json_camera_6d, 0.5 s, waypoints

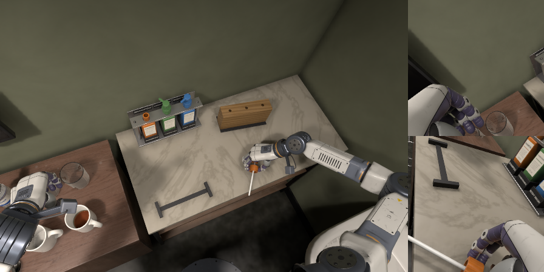R 199 126 1099, -10 59 80, -97 -23 5, 28, tips 15 26 124, 24 69 125, 6 69 125, -10 40 62, -21 39 56. L -362 142 688, 0 33 94, 39 87 -30, 24, tips 15 -27 124, 21 -66 126, 4 -66 125, -13 -67 121, -28 -69 110. Camera 1055, 8 -43 -90
{"right": {"position": [0.199, 0.126, 1.099], "rotation": [-0.210, 0.771, -0.601, -0.973, -0.227, 0.048], "gripper": 0.028, "thumb": [0.015, 0.026, 0.124], "index": [0.024, 0.069, 0.125], "middle": [0.006, 0.069, 0.125], "ring": [-0.010, 0.040, 0.062], "little": [-0.021, 0.039, 0.056]}, "left": {"position": [-0.362, 0.142, 0.688], "rotation": [0.922, -0.365, 0.132, 0.388, 0.870, -0.305], "gripper": 0.024, "thumb": [0.015, -0.027, 0.124], "index": [0.021, -0.066, 0.126], "middle": [0.004, -0.066, 0.125], "ring": [-0.013, -0.067, 0.121], "little": [-0.028, -0.069, 0.110]}}

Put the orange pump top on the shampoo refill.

{"right": {"position": [0.125, 0.070, 1.040], "rotation": [-0.246, 0.910, -0.334, -0.969, -0.237, 0.068], "gripper": 0.014, "thumb": [0.016, 0.041, 0.120], "index": [0.023, 0.061, 0.123], "middle": [0.006, 0.061, 0.122], "ring": [-0.010, 0.041, 0.058], "little": [-0.021, 0.040, 0.053]}, "left": {"position": [-0.362, 0.142, 0.688], "rotation": [0.922, -0.365, 0.131, 0.388, 0.870, -0.304], "gripper": 0.024, "thumb": [0.015, -0.027, 0.124], "index": [0.021, -0.067, 0.126], "middle": [0.004, -0.067, 0.125], "ring": [-0.013, -0.067, 0.121], "little": [-0.027, -0.069, 0.110]}}
